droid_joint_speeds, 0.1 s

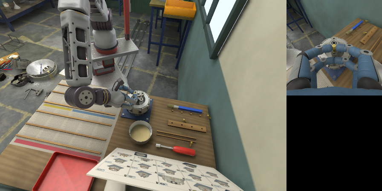R joints 21 48 87 45 84 -53, 846 -20 121, -15 81 -56, 98 18 0, 6, tips 18 -11 131, 18 11 131, -18 6 130, -18 -6 130. Torso joints 391. Camera 1223 -175 626, -56 31 -77, 43 90 5

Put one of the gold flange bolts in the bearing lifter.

[0.00, 0.03, 0.02, 0.00, -0.03, -0.03, 1.00, 0.000, 0.000, 0.000, 0.000, 0.000, 0.000, 0.000, 0.000, 0.000, 0.000, 0.000, 0.000, 0.000]
